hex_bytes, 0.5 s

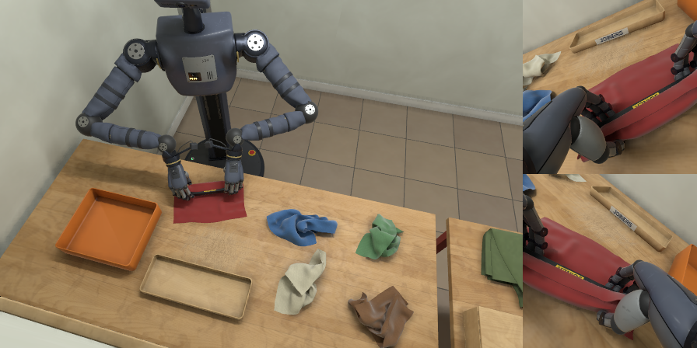R -308 1191 674, 21 98 2, 12 0 -99, 37, tips 15 23 125, 21 75 126, 4 75 126, -13 67 121, -28 69 109. L -158 1190 691, -21 98 -3, -11 1 99, 37, tips 15 -18 124, 21 -70 126, 4 -70 126, -12 -70 121, -28 -65 109. Base. Camera 1219, -1 85 53, 100 1 0

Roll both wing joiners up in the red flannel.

7F87D383E800800800C5C8008008008008008008008008008008008008008008007EE826845800800800C4F800800800800800800800800800800800800800800800800800800
